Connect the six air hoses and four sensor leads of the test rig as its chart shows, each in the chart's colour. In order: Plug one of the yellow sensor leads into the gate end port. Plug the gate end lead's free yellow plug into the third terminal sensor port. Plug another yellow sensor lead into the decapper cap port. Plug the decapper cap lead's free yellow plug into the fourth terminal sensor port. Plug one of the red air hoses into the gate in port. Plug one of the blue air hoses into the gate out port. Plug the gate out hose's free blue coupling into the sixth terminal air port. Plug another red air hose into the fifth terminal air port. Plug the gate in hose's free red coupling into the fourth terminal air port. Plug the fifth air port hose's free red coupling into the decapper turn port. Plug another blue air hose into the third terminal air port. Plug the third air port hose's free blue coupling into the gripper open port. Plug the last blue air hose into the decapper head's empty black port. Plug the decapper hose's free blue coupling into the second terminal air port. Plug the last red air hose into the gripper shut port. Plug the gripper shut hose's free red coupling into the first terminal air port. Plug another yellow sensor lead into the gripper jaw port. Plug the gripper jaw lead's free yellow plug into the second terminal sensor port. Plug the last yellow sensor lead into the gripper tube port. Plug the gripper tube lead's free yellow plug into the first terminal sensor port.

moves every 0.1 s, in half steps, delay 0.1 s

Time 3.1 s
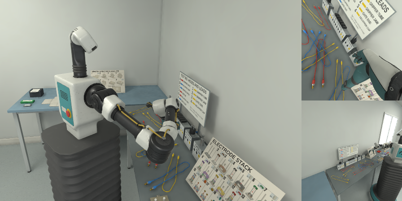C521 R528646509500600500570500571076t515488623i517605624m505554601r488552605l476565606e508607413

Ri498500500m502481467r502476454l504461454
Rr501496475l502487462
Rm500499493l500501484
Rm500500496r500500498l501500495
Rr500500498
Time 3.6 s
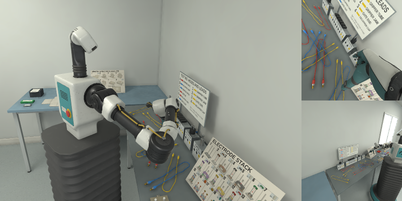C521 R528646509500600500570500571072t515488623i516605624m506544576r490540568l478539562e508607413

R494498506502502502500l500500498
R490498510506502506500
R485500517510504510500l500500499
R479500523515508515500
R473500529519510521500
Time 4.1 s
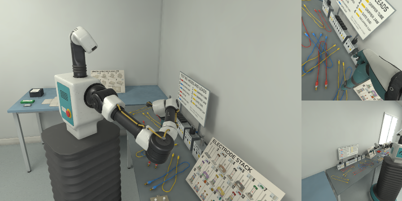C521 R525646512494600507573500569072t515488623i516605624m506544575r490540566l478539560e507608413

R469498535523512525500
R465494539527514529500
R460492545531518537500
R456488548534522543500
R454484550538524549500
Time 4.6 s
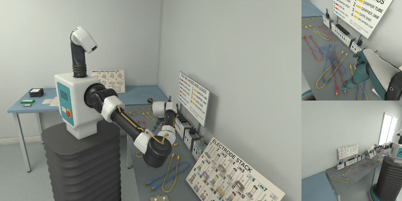C521 R516645522470590531580506559072t515488623i516605624m506544575r490540566l478539560e505614414

R456476552538526553500
R458470552540528559500
R462462551542530565500
R468456549545534572500
R476448545545536578500
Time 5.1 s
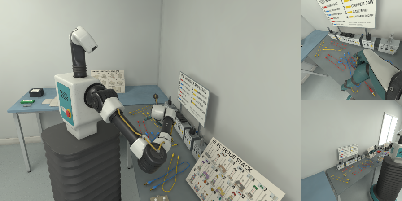C521 R506636535446551567584530545072t515488623i516605624m506544575r490540566l478539560e500623415

R485444541545536584500
R497442534545538590500
R511442526545538596500
R525444517548538602500
R538450507548538606500
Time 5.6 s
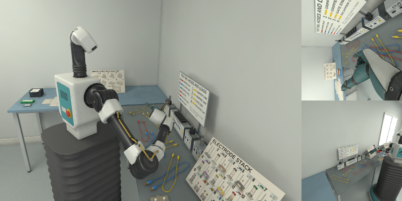C521 R507620542460480589557571541072t515488623i516605624m506544575r490540566l478539560e491633417

R548452498552538608500
R556452488554536604500
R561450478562536604500
R563448468568534602500
R563454458572532600500
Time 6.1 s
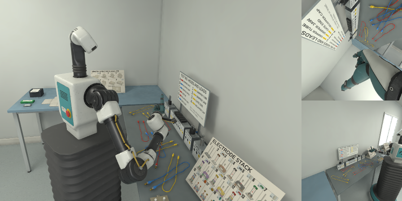C521 R524607537528432568505572569072t515488623i516605624m506544575r490540566l478539560e479643420

R562466448575530595500
R562482438579528593500e441540528
R558498432581526593500e439538532
R551512428585526591500
R545528426589526587500
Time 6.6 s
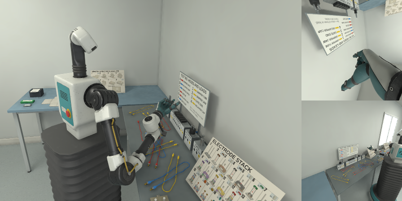C521 R541605519588454513490508599072t515488623i516605624m506544575r490540566l478539560e465652426

R535540429589526581500
R530550433589524577500
R526562437591524577500
R524568447589522575500
R520572457589518573500
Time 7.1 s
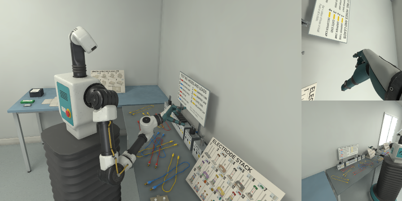C521 R549621501596522484526442577072t515488623i516605624m506544575r490540566l478539560e455657432

R515574469585518571500
R507574480578518567500
R500572490572520565500
R492570496564520562500
R484568501558522560500
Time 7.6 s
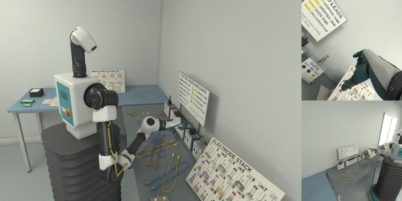C521 R549644496563578507575438522072t515488623i516605624m506544575r490540566l478539560e455657433

R478562503552522556500
R476556505546522552500
R474552507540522549500
R472546509534520545500
R472538509527518541500
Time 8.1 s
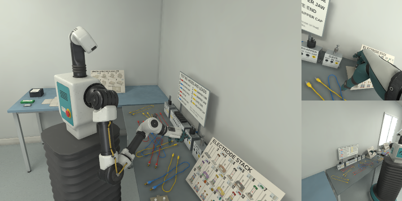C521 R543657498533590527594468491072t515488623i516605624m506544575r490540566l478539560e455657434

R472532509523516535500
R474526507519516531500
R478522507515512525500
R482516507511510520500
R486512506508508514500
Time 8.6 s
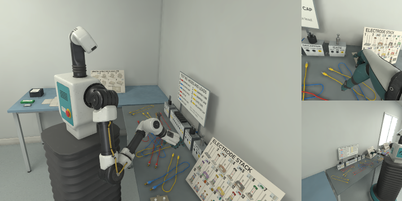C521 R536664500514591539597495477072t515488623i516605624m506544575r490540566l478539560e455657434

R490506504504506510500
R494502504502502506500
hold
hold
hold
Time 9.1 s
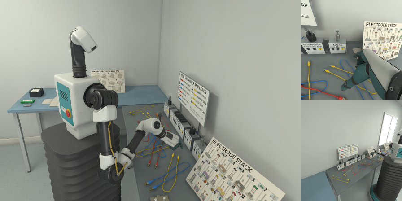C521 R535665500511590541597500474072t515488623i516605624m506544575r490540566l478539560e455657434

hold
hold
R498496504
hold
R498496504
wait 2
B502502499
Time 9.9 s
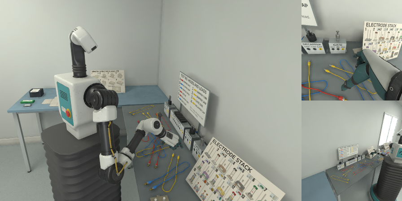C521 R535665500511590541597500474072t515488623i516605624m506544575r490540566l478539560e455658435

B507510498
R498498506 B515522495
B524535493
B531544491
B535549490
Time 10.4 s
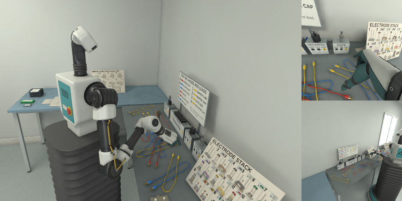C521 R532665513512590541596500473072t515488623i516605624m506544575r490540566l478539560e450659453

B536550489
B534547489
B529540491
B522531493
B514520496
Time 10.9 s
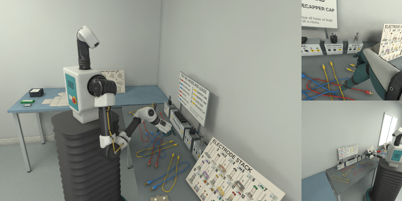C521 R529665538513591540595500469072t515488623i516605624m506544575r490540566l478539560e446657475

hold
hold
hold
hold
hold
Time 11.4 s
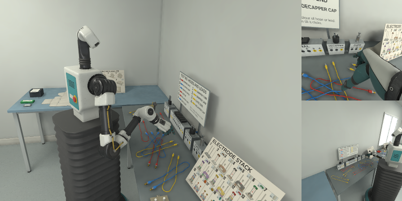C521 R529665538513590541595500469072t515488623i516605624m506544575r490540566l478539560e445657478

hold
hold
hold
hold
hold
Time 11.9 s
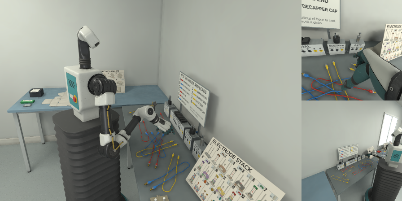C521 R528665539513590541595500469072t515488623i516605624m506544575r490540566l478539560e445658478

R498502502
R498514504e502516496
R498528504e504530496
R498532504e508536494
R500516504e508522494
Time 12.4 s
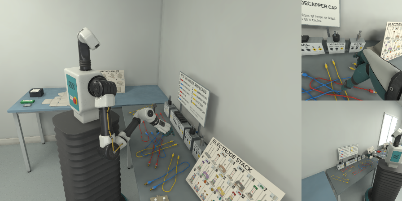C521 R528670539513591540595500469072t515488623i516605624m506544575r490540566l478539560e444662479

hold
hold
R498498502
hold
hold
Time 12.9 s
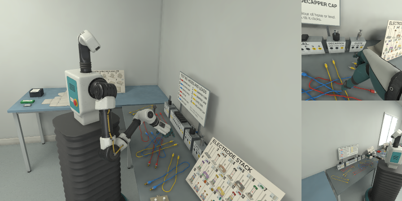C521 R528670539513590541595500469072t515488623i516605624m506544575r490540566l478539560e445663479

R504504498t500509501i499491501
R512512492t500512501i499489501
R523524479t500513501i500487501
R535534471500498500500t500510497i500487491
R547544458500496500500t500511491i500487486
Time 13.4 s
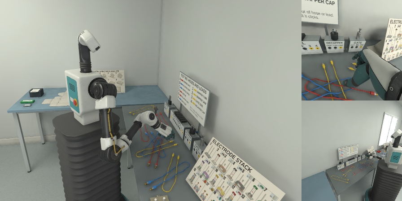C521 R533676534513591540595500470046t515504623i515586621m506544575r490540566l478539560e450658468

R554552450500494500500t501514483i501488483
R558558446500494500500i501490490
R558562446500494500500t501511490i502489496
R550560456500494500500t500510496i501490499
R541556467t501510499i501495500
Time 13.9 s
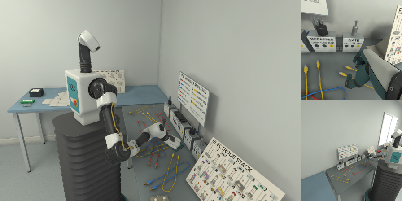C521 R546689523511590541597500474022t517520607i517570608m506544575r490540566l478539560e462641449

R527550483498498500500t500505500i500499500
R518544495498498500500t500504498i501493497m500500498r500501499l501500499
R510532504t500498500i500497500m500500499r500501500l501500500
R504520506t500501500
R500508504t500503499i500496499
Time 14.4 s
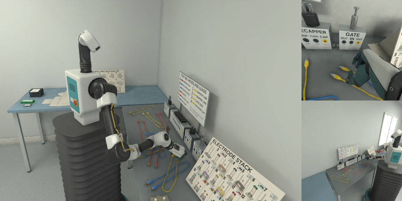C521 R550699520510591541597501476014t517525606i517566608m506544573r490541566l479539559e460646454

R500502504t501514495i502486494m500500498r500500497l500500498
R500500502t501503499i501497499m500500501r500499500l500500499
Rt500498502i499505502l500500501
Rr500500502l500500501
Rl500500501
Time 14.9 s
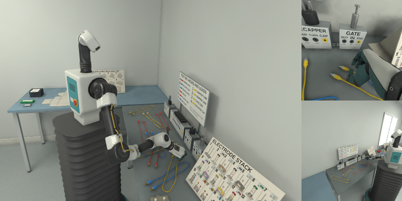C521 R550700520510591541597500476010t517529606i518564607m506544574r490540566l479539560e460647455

hold
R500502508
R505512518502502498500
R507524526
R509532528502502498500
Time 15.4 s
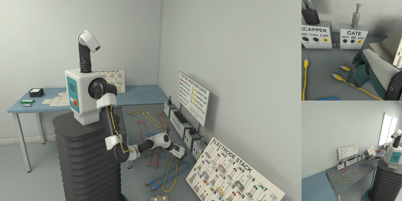C521 R551703524511590542597500475012t517528607i517566608m506544574r490540566l479539560e458651460

R507534520500502498500
R500534510500502500500
R496526502
R498514500
hold
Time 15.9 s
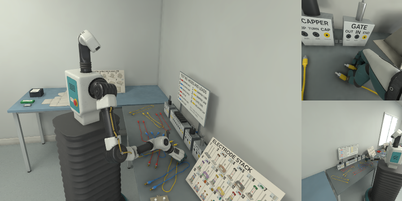C521 R552709525511590542597500474012t517528607i517566608m506544574r490540566l479539560e456656466

hold
hold
Rt500505500i501495500
hold
hold
Ri500495500
